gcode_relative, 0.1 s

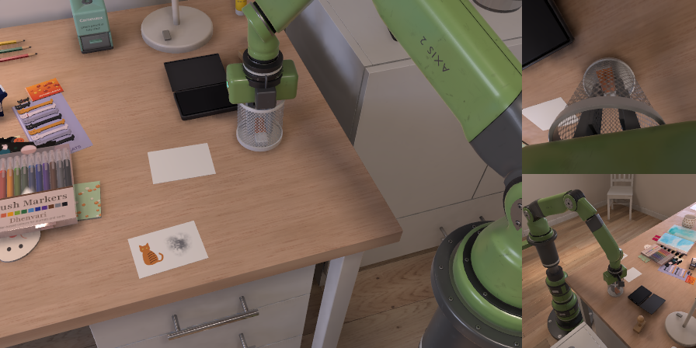R 475 131 11, 0 0 -100, -16 -99 0, 21. Camera -241 394 759, 62 -23 -75, -32 -95 3

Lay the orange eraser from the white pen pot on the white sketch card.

G91 G1 X0.1 Y0.2 Z10.3 A0.0 B0.0 C0.0 S17.0
